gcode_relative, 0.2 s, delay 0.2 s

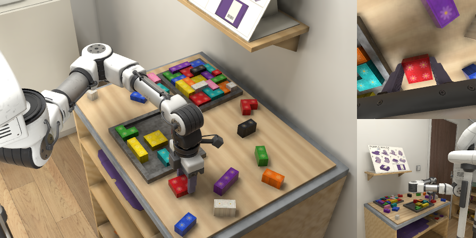R 598 -131 37, 0 0 -100, -11 -99 0, 54. Base. Camera 148 -792 953, 41 64 -65, 84 -54 0

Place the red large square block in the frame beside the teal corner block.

G91 G1 X-2.1 Y6.1 Z17.9 A0.0 B0.0 C0.0 S43.1
